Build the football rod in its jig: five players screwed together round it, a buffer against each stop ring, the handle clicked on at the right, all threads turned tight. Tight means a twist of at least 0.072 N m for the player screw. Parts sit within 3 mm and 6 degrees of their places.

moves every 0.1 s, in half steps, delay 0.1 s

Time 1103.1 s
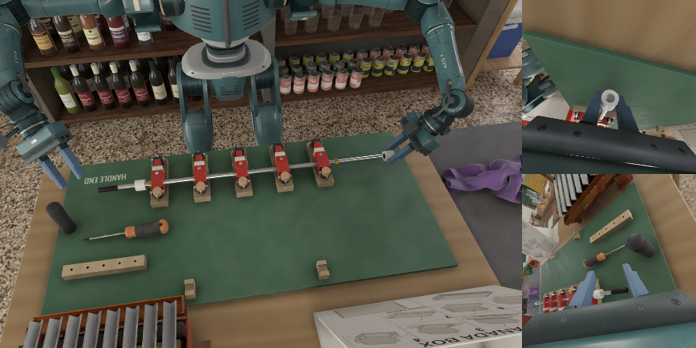C552 R390675379550567445415550484048e342622478 L588699420440579490516499401026e607626493

R465500483450464515500
R466502485453466513500
R468502486453466513500
R468514486453468513500
R468532488453468513500
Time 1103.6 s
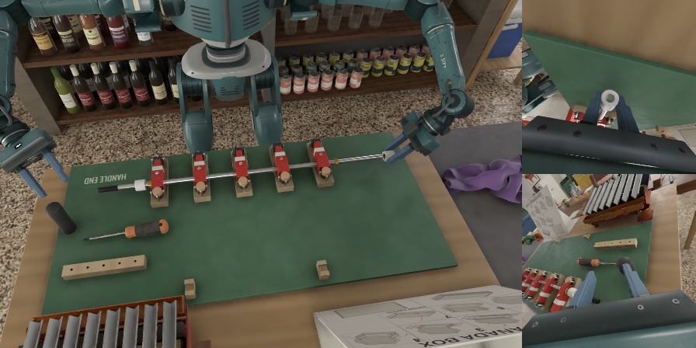C552 R381676375561549437422523442048e342623480 L588699420440579490516499401026e607626493

R470546488455468512500
R479552492468478508500
R491552496
R498536500496498501500
hold
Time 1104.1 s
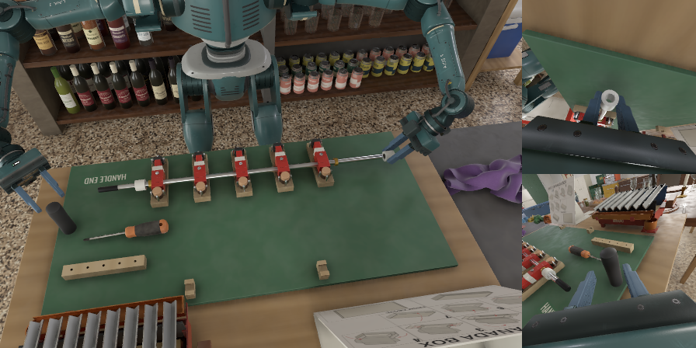C552 R375688373569537438433500425048e343629472 L588699420440579490516499401026e607626493

R500502500500500502500
hold
hold
R508506487
R517510475e508508477
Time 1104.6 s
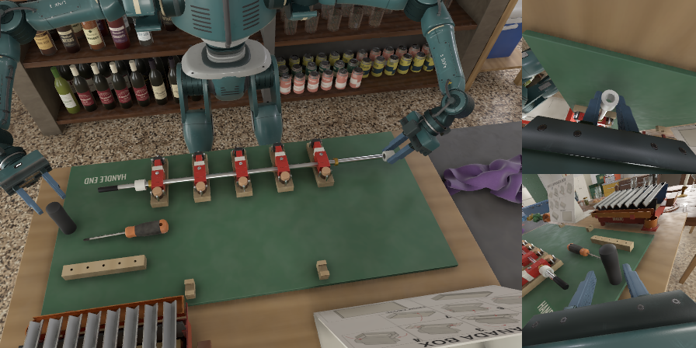C552 R375689373569537438433499425048e344630471 L588699420440579490516499401026e607626493

R526514468e512510470
R528514471
R529518475
R524514478500500500460
R515508487500500500460
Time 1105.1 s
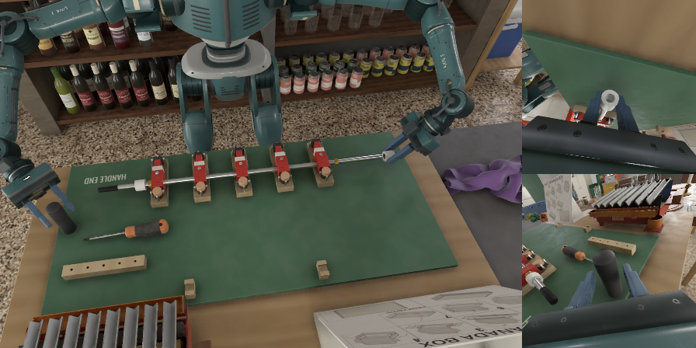C552 R382693365569537438434499425048e346633464 L588699420440579490516499401026e607626493

R505502495500502502460
R502500500500500500463
R500500500500500500500
hold
R500496500
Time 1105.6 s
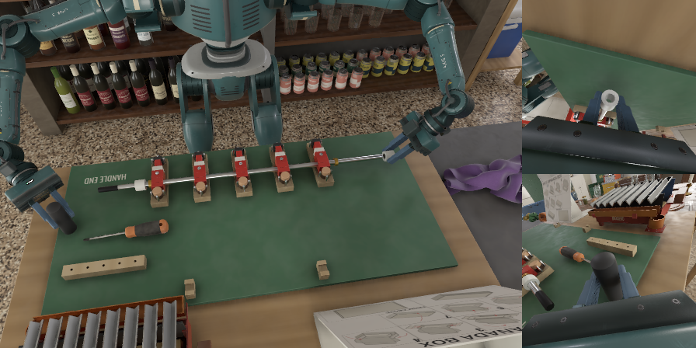C552 R383693364569537438433499426031e347634463 L588699420440579490516499401026e607626493

R500480502502504500500
R497466504508508500500
R495474507522518500500
R494492509535526500500
R494502511538532501500
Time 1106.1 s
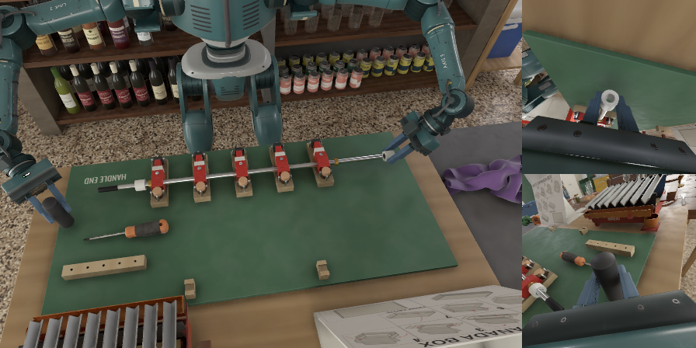C552 R383689365563544436427506432031e345631466 L588699420440579490516499401026e607626493

R492506511538532501500
R492508511538532501500
R493512513538532501500
R493512513538534501500
R491514515541536500500
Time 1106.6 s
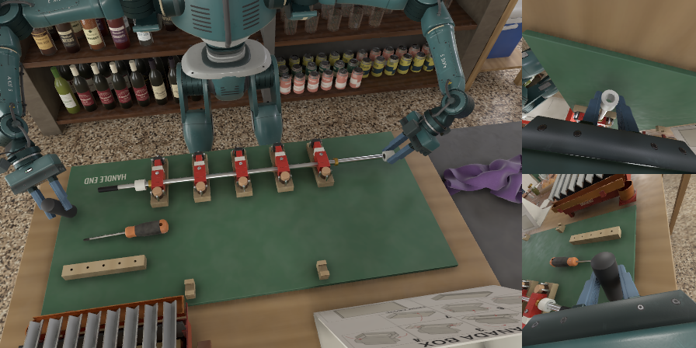C552 R381691368545566440411524461031e344626469 L588699420440579490516499401026e607626493

R488516518545542498500
R488518522550552495500
R487518526554560494500
R488520530559572489500e512490470 Le502500500
R487522534562584483500e513490466
